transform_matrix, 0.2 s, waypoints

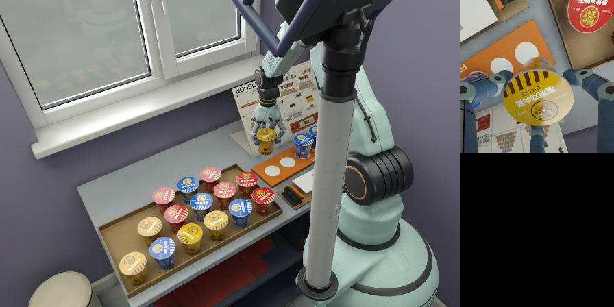R 499 -83 184, 1 1 -100, 83 56 1, 69, tips 0 -42 147, 38 22 147, -37 21 146. Base. Camera -343 583 1014, 65 -39 -65, -55 -84 -4
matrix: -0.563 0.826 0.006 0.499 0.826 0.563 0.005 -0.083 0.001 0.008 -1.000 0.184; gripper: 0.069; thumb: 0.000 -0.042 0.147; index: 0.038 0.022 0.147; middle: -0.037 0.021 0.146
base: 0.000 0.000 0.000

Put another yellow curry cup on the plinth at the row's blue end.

matrix: -0.558 0.830 0.008 0.497 0.830 0.558 -0.003 -0.108 -0.006 0.005 -1.000 0.185; gripper: 0.055; thumb: 0.000 -0.031 0.145; index: 0.024 0.013 0.144; middle: -0.025 0.015 0.144
